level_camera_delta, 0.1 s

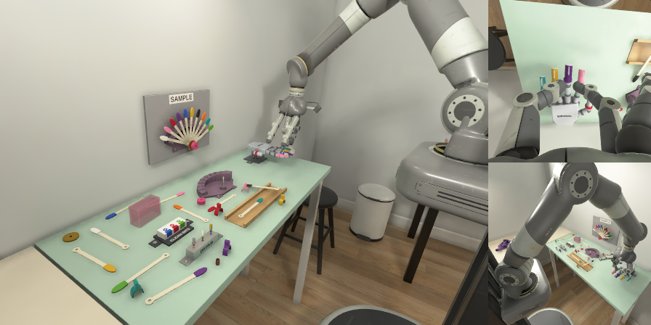R 199 300 1024, -4 100 -7, -54 -8 -84, 12, tips 0 -19 176, 30 125 157, 0 16 178, -30 124 157. Camera 423, 2 37 93, 100 -6 0

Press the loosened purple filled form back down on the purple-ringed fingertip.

R500505500501500499494t500505500i500500501m500495500r500500500
